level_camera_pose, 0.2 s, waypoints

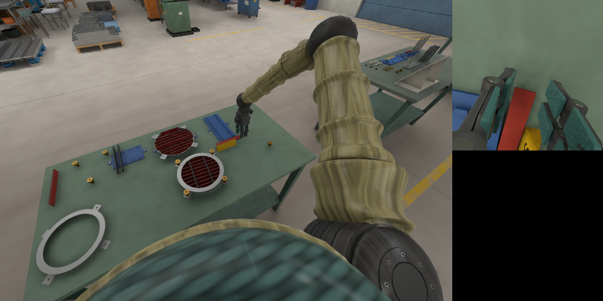R 100 736 789, 1 100 -1, 45 -1 -89, 40. Base. Camera 776, 0 76 65, 100 0 0
R525684447501600499545499411040 B500500500

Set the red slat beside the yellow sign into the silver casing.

R525687447501600500545499411040
